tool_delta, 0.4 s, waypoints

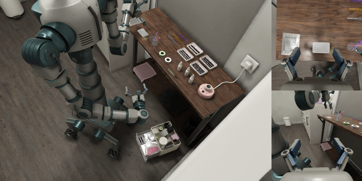R 28 983 676, -17 7 98, 98 -8 18, 96. L 72 917 1217, 41 88 23, 51 -1 -86, 96. Base. Camera 1772, 3 84 55, 100 -3 0

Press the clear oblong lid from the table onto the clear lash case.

R500500500 L476522578500500499500 B500500500
